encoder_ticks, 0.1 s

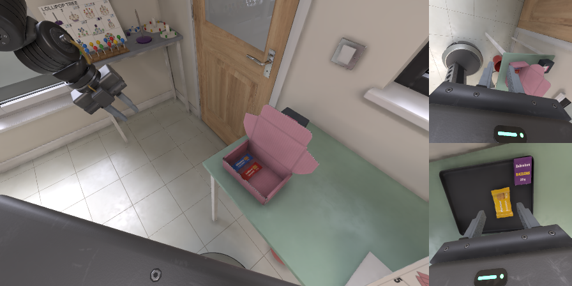R joints 103 105 -117 80 -62 -4 -79, 259 -787 967, 20 -14 -97, -57 -82 0, 68. L joints 122 70 -106 132 -72 12 24, 432 349 1169, 25 -27 -93, 71 -61 36, 30. Torso joints 846. Base. Camera 122 19 1534, 58 15 -80, 25 -97 0
3218,3238,722,2962,1346,2008,1147,68,3441,2843,838,3547,1225,2180,2323,30,846,0,0,2048

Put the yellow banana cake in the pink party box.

3218,3233,697,2956,1370,2013,1152,68,3441,2843,838,3547,1225,2180,2323,30,846,0,0,2048
